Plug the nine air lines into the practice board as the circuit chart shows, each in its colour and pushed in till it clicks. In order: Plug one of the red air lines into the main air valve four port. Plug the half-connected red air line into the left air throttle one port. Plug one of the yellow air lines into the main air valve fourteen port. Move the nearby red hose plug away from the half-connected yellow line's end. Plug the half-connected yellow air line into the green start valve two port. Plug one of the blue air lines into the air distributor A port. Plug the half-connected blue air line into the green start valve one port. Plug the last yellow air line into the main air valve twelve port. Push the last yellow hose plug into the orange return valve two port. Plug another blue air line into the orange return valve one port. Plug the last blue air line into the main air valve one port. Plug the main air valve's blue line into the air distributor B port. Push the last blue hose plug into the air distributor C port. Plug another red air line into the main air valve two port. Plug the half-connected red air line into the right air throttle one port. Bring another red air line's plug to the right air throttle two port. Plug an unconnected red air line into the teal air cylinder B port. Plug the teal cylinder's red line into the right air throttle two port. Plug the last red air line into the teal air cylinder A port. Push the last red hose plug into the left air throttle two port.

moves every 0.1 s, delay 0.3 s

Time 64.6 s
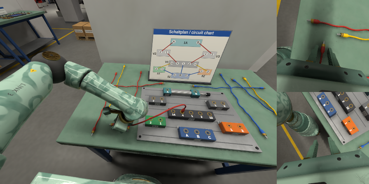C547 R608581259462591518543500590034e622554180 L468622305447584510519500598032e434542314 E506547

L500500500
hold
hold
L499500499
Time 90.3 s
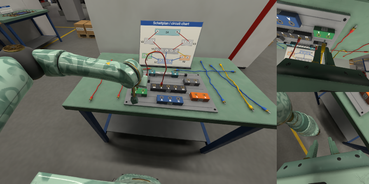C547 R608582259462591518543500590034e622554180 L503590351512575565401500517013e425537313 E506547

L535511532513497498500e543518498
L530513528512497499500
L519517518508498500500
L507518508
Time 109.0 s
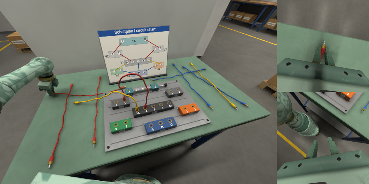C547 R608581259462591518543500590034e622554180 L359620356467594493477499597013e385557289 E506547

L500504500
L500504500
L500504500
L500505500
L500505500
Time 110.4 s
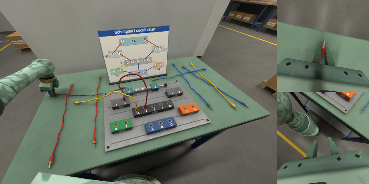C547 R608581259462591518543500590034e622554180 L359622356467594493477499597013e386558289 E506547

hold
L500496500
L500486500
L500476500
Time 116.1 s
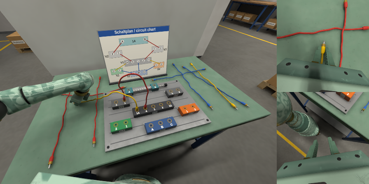C547 R608581259462591518543500590034e622554180 L406621339446584502506501600013e385560288 E506547

L519467491499502485500
L524468487498504483500
L528471485497504482500
L531474484497504481500
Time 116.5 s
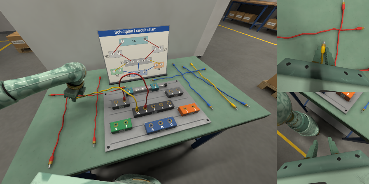C547 R608581259462591518543500590034e622554180 L410608338460592504507499600013e380553284 E506547

L533479483497504481500
L535483481497504481500
L537488479497503481500
L539492478496503482500
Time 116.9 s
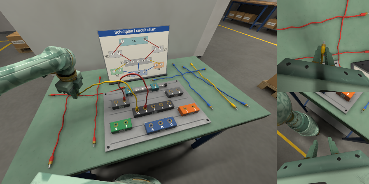C547 R608581259462591518543500590034e622554180 L422595331487599503514499599013e377548281 E506547

L541495478496503481500
L542498477496502481500
L542500476496502481500
L542500475495503481500
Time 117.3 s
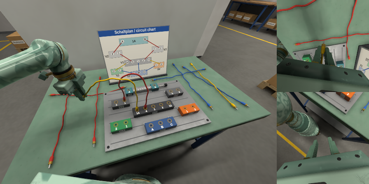C547 R608581259462591518543500590034e623554180 L439591322514599498519499598013e375549279 E506547

L541503475495503481500
L540506475496502482500
L538512475496502483500
L534519477496502484500
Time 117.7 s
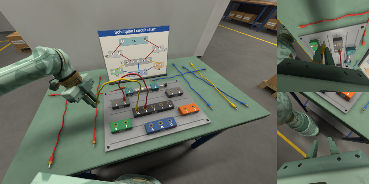C547 R608581259462591518543500590034e622554180 L457591312541591491522500597013e375554278 E506547

L521521485497501489500
L509520493
L503513497
hold
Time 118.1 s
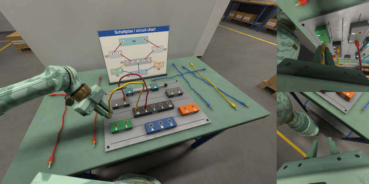C547 R608581259462591518543500590034e622554180 L472597302561578484525500597013e376562275 E506547

L500500500500500500500
hold
hold
hold
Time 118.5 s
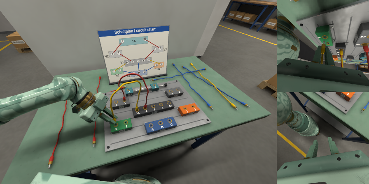C547 R608581259462591518543500590034e622554180 L474601301562577484525500597013e377564275 E506547

hold
L500502500
L500505500
L500505500
L500505500
L500505499
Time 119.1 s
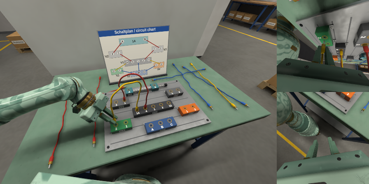C547 R608581259462591518543500590034e622554180 L474602301562577484526500597013e377565274 E506547

L500505499
L499505500
L499505500
L500505500
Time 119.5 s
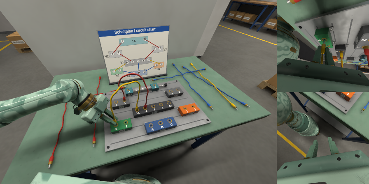C547 R608581259462591518543500590034e622554180 L474605301562577484526500597013e377566274 E506547

L500505500
hold
hold
L500503500
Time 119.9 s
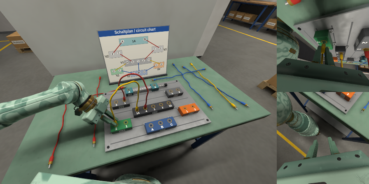C547 R608581259462591518543500590034e622554180 L474606301563576484525500597013e377566274 E506547

L500506500
L500509500
L500510500
L500512500
L500515500
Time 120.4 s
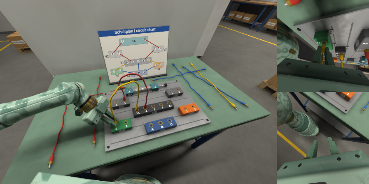C547 R608581259462591518543500590034e622554180 L474607301563576484526500597013e377567274 E506547

L500516500
L500515500
hold
L500513500
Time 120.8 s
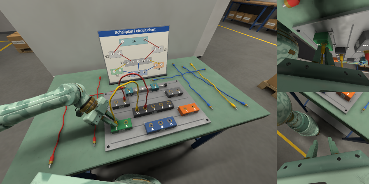C547 R608581259462591518543500590034e622554180 L474609301564575484525499597013e377568273 E506547

hold
L500512500
L500509500
L500505500
L500501500
L500498500
hold
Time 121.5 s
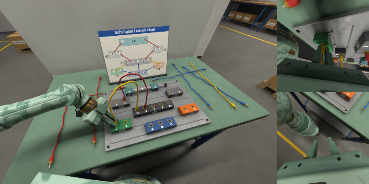C547 R608581259462591518543500590034e622554180 L474609301564575484525500597013e377567273 E506547

L500497500
hold
hold
L500500500
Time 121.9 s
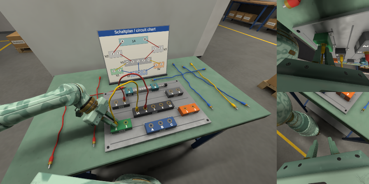C547 R608581259462591518543500590034e623554179 L474609300562576484526500597013e378567273 E506547

hold
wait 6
L500500500500500500514
hold
hold
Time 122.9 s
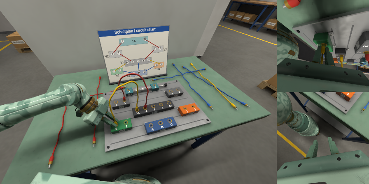C547 R608581259462591518543500590034e622554180 L474609301562576484526500597013e378567273 E506547

hold
L498498500
L491491502
L484484504
L478480505501500501500
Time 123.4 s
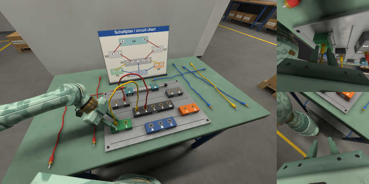C547 R608581259462591518543500590034e622554180 L474609301562576484526500597027e377567273 E506547

L473479505501500504500
L469478504502500508500
L465477503503500511500
L459479502504500514500
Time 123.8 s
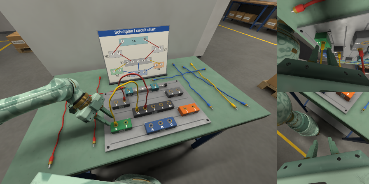C547 R608581259462591518543500590034e622554180 L466602302561578484525500597027e372559270 E506547

L455483503504500516507
L452488503504501517500
L450491503504501517500
L449492503504500517500
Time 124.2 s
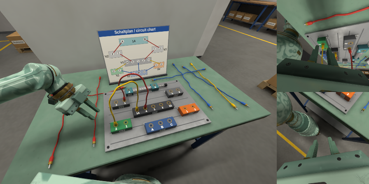C547 R608581259462591518543500590034e622554180 L449592304546588489525499597027e367548264 E506547

L449491503504500517500
L450488503504500516500
L453487503504500515500
L463488502503500513500
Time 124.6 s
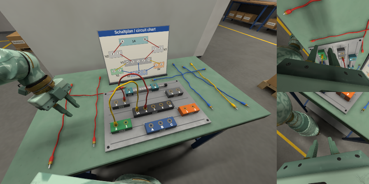C547 R608581259462591518543500590034e622554180 L427588305522597495526499597034e364540256 E506547

L475491501502500510500
L488496501
hold
L499500500
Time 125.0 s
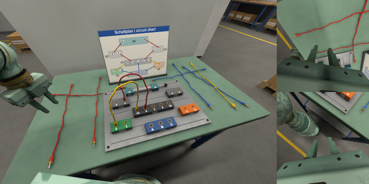C547 R608581259462591518543500590034e623554180 L409583306502600500526499597034e363536250 E506547

hold
hold
B499498503
B498494508
B498490513
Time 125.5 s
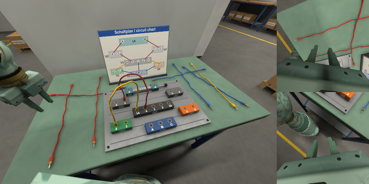C547 R608581259462591518543500590034e622554180 L407582306500600500526500597034e363536250 E506547

B497487518
B495483524
B494479529
B494476533
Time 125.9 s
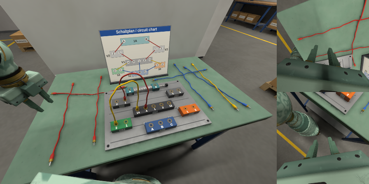C547 R608581259462591518543500590034e624554180 L407582306500600500526500597034e363536249 E506547

B493473537
B492469542
B492466546
B492464550
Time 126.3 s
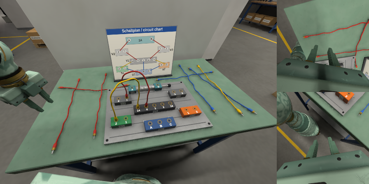C547 R608581259462591518543500590034e625554181 L407582306500600500526500597034e364536247 E506547

B491462553
B490459556
B490457558
B490455561
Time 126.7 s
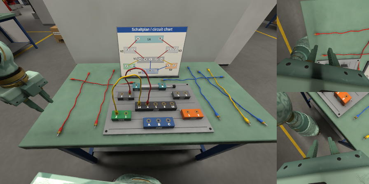C547 R608581259462591518543500590034e625554182 L407582306500600500526500597034e364536246 E506547

B489454563
B489453564
B489452565
B489452566
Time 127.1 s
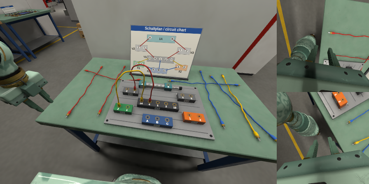C547 R608581259462591518543500590034e626554182 L407582306500600500526500597034e365536246 E506547

B489452567
B489451566
B489452565
B490453564
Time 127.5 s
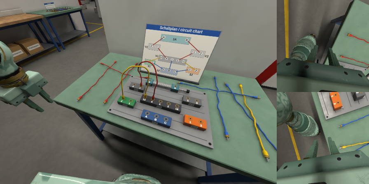C547 R608581259462591518543500590034e626554182 L407582306500600500526500597034e365536246 E506547

B490454563
B490455562
B490457559
B490459556
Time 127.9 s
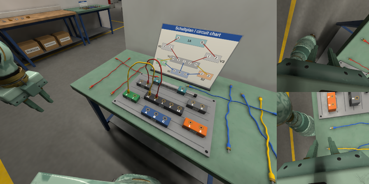C547 R608581259462591518543500590034e626554182 L407582306500600500526500597034e365536246 E506547

B490461553
B491463550
B492466546
B492469543
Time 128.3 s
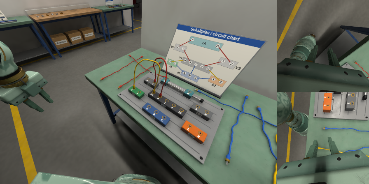C547 R608581259462591518543500590034e625554182 L407582306500600500526500597034e364536247 E506547

B493472539
B494476534
B495479529
B495482524
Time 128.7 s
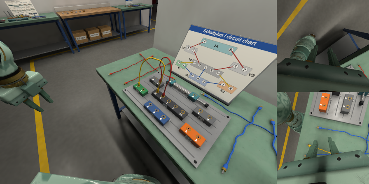C547 R607581259462591518543500590034e624554181 L407582306500600500526500597034e364536248 E506547

B496486519
B497490514
B498494509
hold
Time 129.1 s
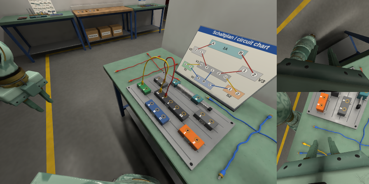C547 R607581259462591518543500590034e623554180 L407582306500600500526500597034e363536249 E506547

hold
hold
hold
hold
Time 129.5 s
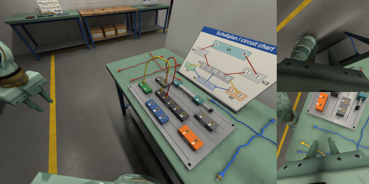C547 R608581259462591518543500590034e622554180 L407582306500600500526500597034e363536250 E506547

E493500
E471500
E443500
E424500
E427500
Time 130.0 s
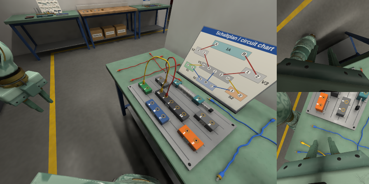C547 R607581260462591518542500591034e623554182 L406582305500600500524500597034e363536248 E505547

E450500
hold
hold
hold
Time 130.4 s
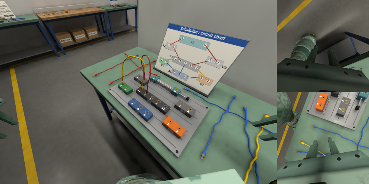C547 R594581290458591506513500599034e632554220 L389582274500600500495500600034e364536207 E488547

hold
hold
hold
R506498508500497496503
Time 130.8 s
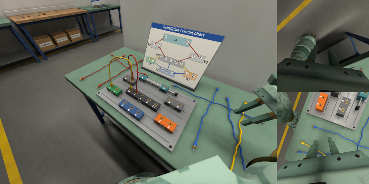C547 R590581295458591503508500600034e633554227 L386582268500600500489500599034e365536199 E485547

R512496516500494492500
R516495523500491490500
R519495528500489488500
R521495529501488486500e505486537
R522495530502489486500e502490535
